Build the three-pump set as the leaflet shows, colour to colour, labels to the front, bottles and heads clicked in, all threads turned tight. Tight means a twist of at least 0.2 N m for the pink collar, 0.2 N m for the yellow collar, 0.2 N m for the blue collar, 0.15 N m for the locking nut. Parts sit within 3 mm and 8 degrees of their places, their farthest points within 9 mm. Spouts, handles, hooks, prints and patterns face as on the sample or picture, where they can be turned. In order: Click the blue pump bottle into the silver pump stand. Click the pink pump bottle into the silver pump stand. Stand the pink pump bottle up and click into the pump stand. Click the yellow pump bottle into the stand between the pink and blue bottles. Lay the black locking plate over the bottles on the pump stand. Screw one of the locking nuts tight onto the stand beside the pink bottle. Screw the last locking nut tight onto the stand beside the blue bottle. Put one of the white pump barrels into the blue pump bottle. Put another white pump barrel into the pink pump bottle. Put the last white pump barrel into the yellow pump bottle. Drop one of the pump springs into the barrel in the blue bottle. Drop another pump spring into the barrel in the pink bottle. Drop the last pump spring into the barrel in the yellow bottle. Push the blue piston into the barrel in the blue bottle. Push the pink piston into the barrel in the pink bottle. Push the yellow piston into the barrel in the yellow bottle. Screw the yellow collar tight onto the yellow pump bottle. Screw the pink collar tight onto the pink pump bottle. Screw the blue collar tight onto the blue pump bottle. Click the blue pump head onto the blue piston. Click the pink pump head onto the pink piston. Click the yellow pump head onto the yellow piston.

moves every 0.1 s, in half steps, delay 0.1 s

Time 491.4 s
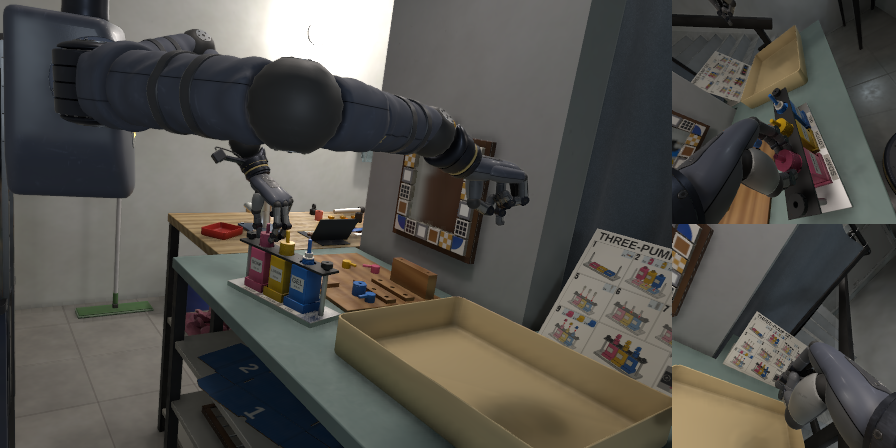C513 R575538473539590518583457536000t521544580i518547624m506544575r490540566l478539560e492501388 L471578552500600500416500555026t515474624i524433625m506433625r490458556l478458551e409478610

L503498501500498500500t500495499i500503499m500503499
L503500501500494500500t500501500i500500499m499500500r500501501l500501501e493514508
L502500499501474502500t500502500i500498500m500498500e475556526
L500500500501448502500t500502500i500497500m500497500
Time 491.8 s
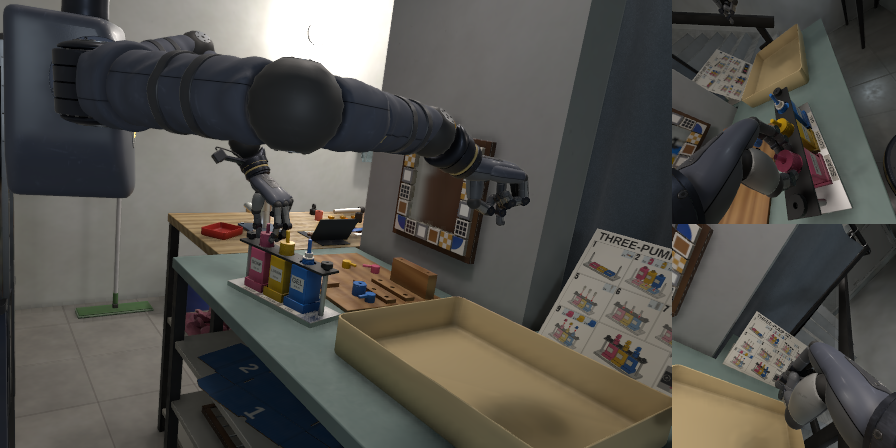C513 R576538473539590518583457536000t521544580i518547624m506544575r490540566l478539560e492501388 L472578552500600500414500551028t516476624i524433625m506433625r490458556l478458552e409479611

L499500503500430500500t500503500i500496501m500495500
L501500502499414498500i500496500m500496500e517556502
L502500499500404500500i500496500m500497500r500500502l501501502
L501500497502400499500r500501506l501502503
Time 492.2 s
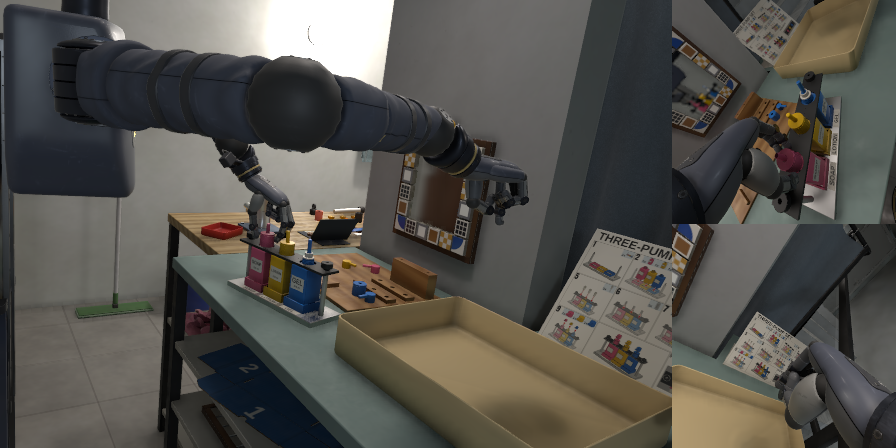C513 R575538473539590518583457536000t521544580i518547624m506544575r490540566l478539560e492501388 L471578552500600499400500497036t515479624i524429625m506427625r490459557l478459552e406495615

L501500497502398499500t500501500l500501502e589534458
L499500498501396502500i499499500r500500503l501502503e597526447
L499500498501396502500r500500502l501501503e591518441
L499502498503398501500r500500502
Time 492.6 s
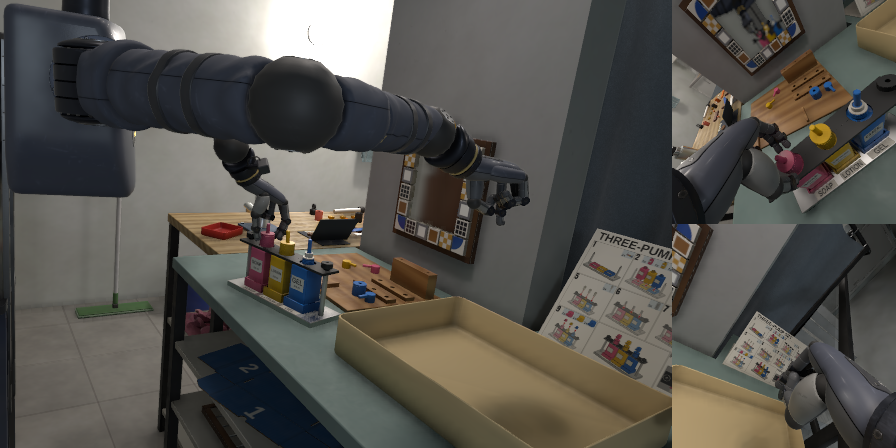C513 R576538473539590518583457536000t521544580i518547624m506544575r490540566l478539560e492501388 L472577552500600499430499428038t515480624i524426625m506427625r490460563l479461556e423502607

L499502498503398501500r500500502l500500502e564520446
Re498500501 L499502498502398504500r500500502e561482443
Re498500501 L500500500501404502500l500500501e554450444
L500498500501436502500r500500501l500499501e532458463
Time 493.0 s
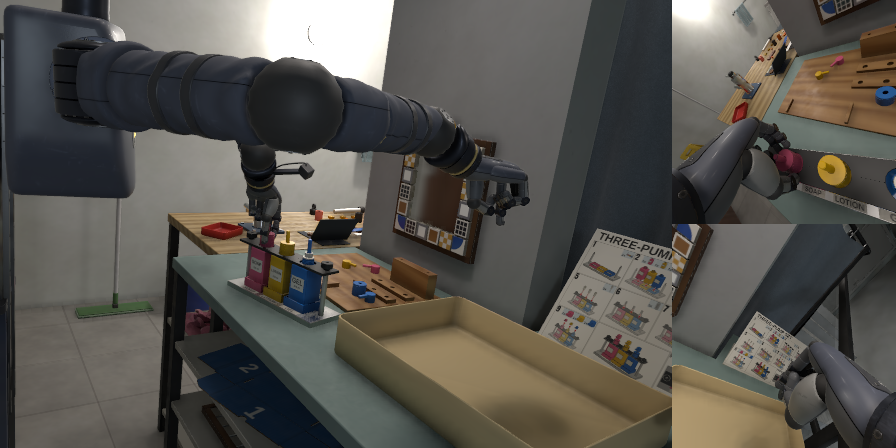C513 R576538473539590518583457536000t521544580i518547624m506544575r490540566l478539560e492501388 L472578552500600500498500400039t515480624i523426625m506427625r490460565l479462558e437504595

hold
L498500501500496500500
hold
hold
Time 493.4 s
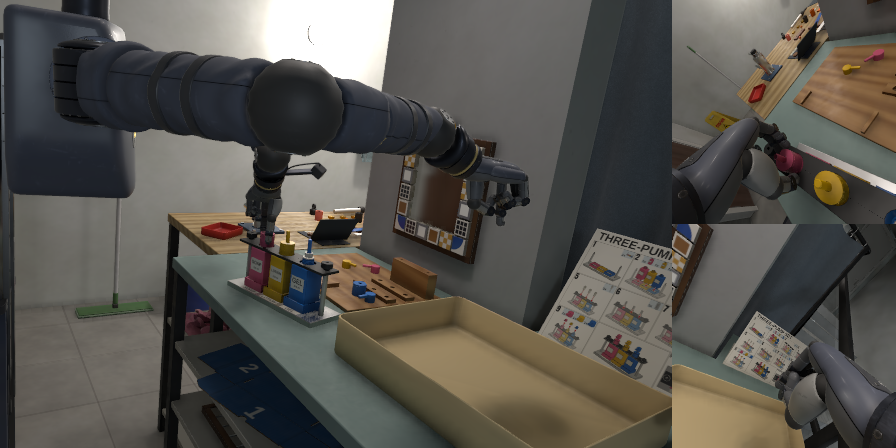C513 R576538473539590518583457536000t521544580i518547624m506544575r490540566l478539560e492501388 L471577552500600500518500402039t515480624i523426625m506427625r490460566l478461559e441499590

L500500500500502500500t500496500i500503500m500503500
L500498500500504500500t500495500i500504500m500505500
L500498500500506500500t500495500i500504500
L500500500500512500500t500495500i500504500m500505500
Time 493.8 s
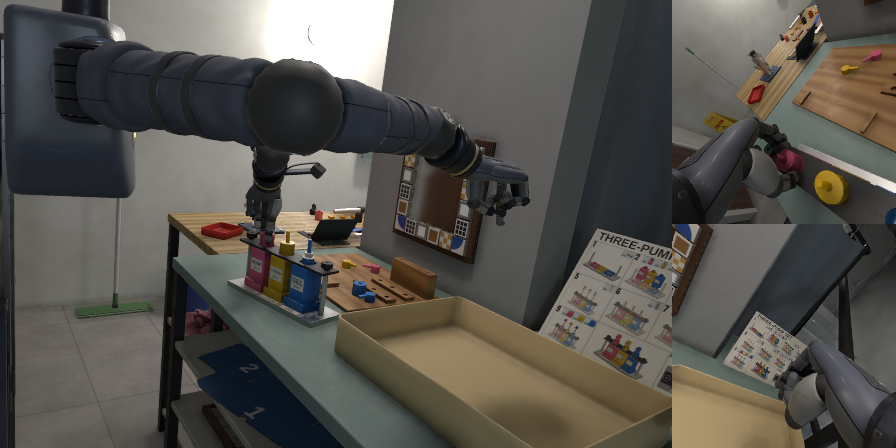C513 R576538473539590518583457536000t521544580i518547624m506544575r490540566l478539560e492501388 L472577552500600500516500401032t515476624i523429625m506430625r490460566l478461559e441499590

L498500501500546500500i500504500
L499500503500582500500t500496499i500501500m500501499e476470524
L500500500500598500500t500491497i500502499m500503498r500500497l501500498
L498500501500600500500t500487496i500503499m500504498e458462536
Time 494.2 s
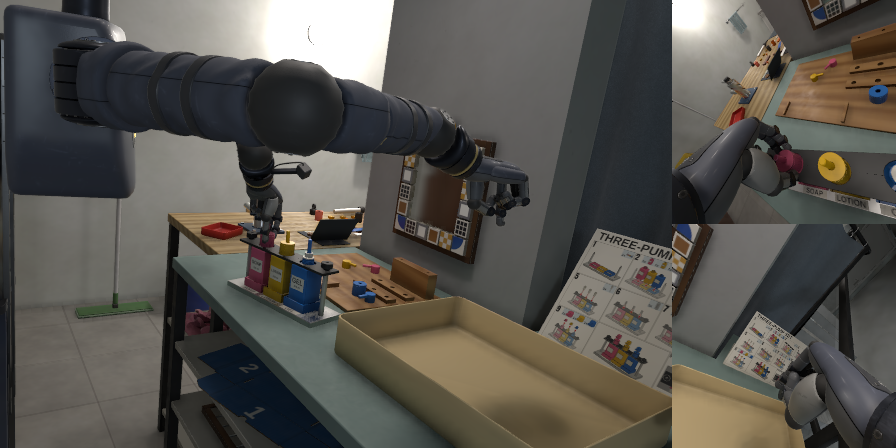C513 R576538473539590518583457536000t521544580i518547624m506544575r490540566l478539560e492501388 L472577552500600500474500403028t516475625i523432625m506432625r490460566l478461559e439496593

L499500503500600500500t500487497i499504499m500505499r500500497l501499497
L501500502498602501500t499488497r500500497e423484560
L501500502498602501500t499487497i499505499m500506498r500500497l500500498e399518575
L501500502499602498500r500500497l500500498e389536572
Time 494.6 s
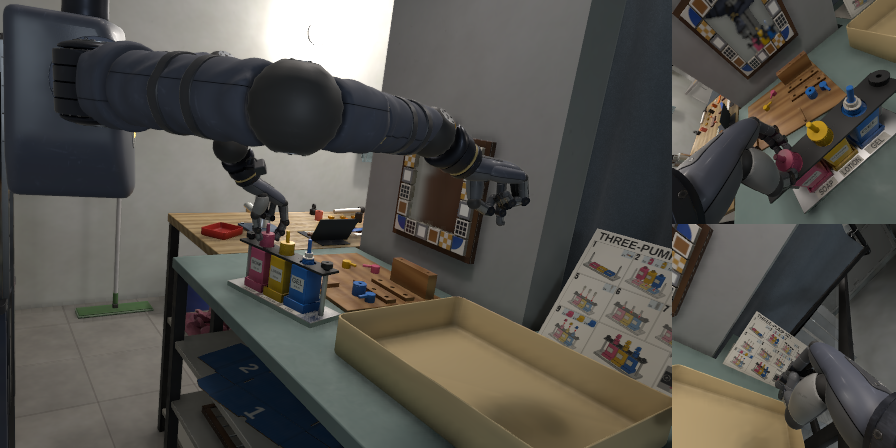C513 R576538473539590518583457536000t521544580i518547624m506544575r490540566l478539560e492501388 L471578552499600500420499440026t516473624i523433625m506432625r490460562l479460556e427490603

L499500503499602498500r500500497l500500498
L501500502499600498500t499487497l500499498
L500502500498596501500i500505499r500499497l500499498
L502500499498592501500e507414478
